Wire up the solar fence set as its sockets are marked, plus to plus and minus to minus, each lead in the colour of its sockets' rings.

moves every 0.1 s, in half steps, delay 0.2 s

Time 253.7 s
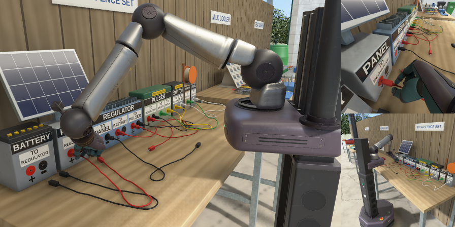C516 R431591451450582528550500587001t515535624i516557626m506544574r490540566l479539559e490487451

R489498506t500501500i500496499
R486498508t502513495i503485494m500500498r500500498l500500499
R480498511501500502500t503524490i505474488m500500497r500500497l500500497
R476496511t504529487i506469485m500500497l501500497
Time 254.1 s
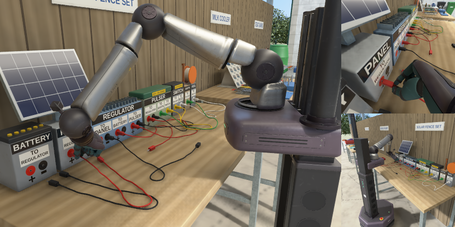C516 R430591451450582528550500587000t514537625i516555626m506544574r490540566l479539559e490487451

R471496515m500500497r500500497
R470496516m500500497r500500497l501501498
Rm500500497r500500497l500500498
R476500511m500500497r500500497l500500498
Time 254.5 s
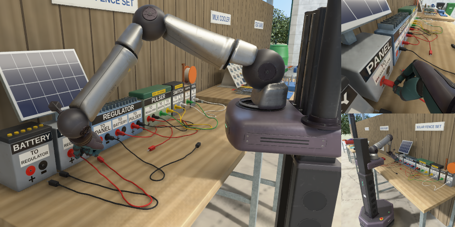C516 R429591451451582529550500587000t514540624i516555626m506544570r490540562l479539556e490489451

Ri507468484m500500497r500500497l500500498
hold
Rm500500497r500501498l500501498
R477500510
R485498507t503517493i504478490m500500501r500500501l500500501
